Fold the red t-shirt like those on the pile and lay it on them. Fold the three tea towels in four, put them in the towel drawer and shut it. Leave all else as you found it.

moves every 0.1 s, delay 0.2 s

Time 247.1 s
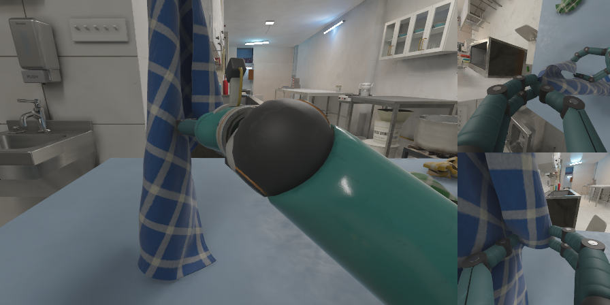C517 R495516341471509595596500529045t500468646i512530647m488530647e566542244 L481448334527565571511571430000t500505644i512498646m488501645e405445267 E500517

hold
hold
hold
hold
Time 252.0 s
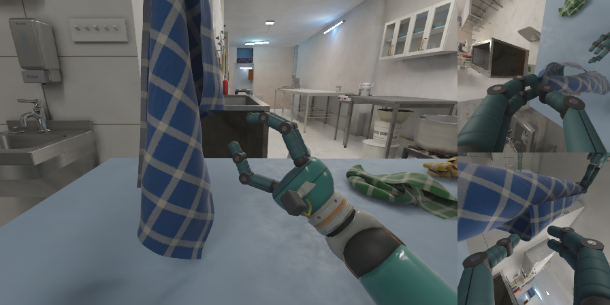C517 R510519333432442545554419477041t500470646i512528647m488529647e556549230 L481437334527565571511571430000t500505644i512498646m488501645e408440266 E500517

R500500501502500499500
hold
hold
hold
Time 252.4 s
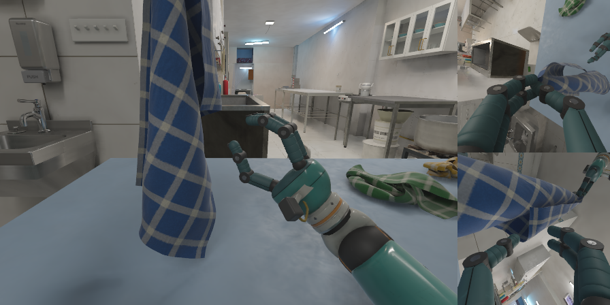C517 R510519333431439539552421469041t500470646i512528647m488529647e556547235 L481437334527565571511571430000t500505644i512498646m488501645e408440266 E500517

hold
R499501500
hold
hold
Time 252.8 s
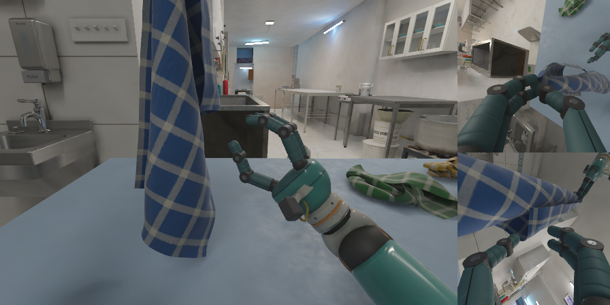C517 R510519333431439540552421469041t500470646i512528647m488529647e556547235 L481437334527565571511571430000t500505644i512498646m488501645e408440266 E500517

R500500501
hold
hold
hold
hold
